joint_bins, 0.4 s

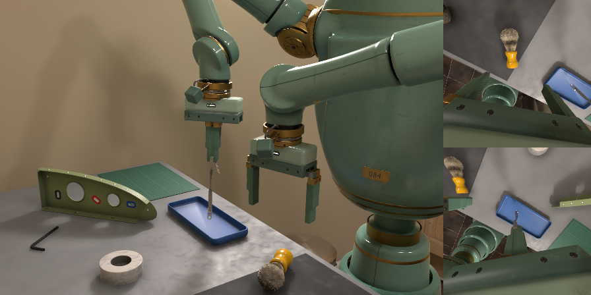R joints -33 140 21 132 111 -49 53, 379 -255 164, 8 2 -100, 45 -89 2, 0. L joints 102 -2 -110 89 -108 84 -115, 406 -69 114, 0 0 -100, 0 -100 0, 110. Torso joints 339. Base. Camera 1067 352 465, -73 -62 -30, -65 76 0

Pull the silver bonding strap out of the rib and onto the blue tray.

110 134 155 124 134 112 147 0 128 128 128 128 128 128 128 255 128 128 128 128
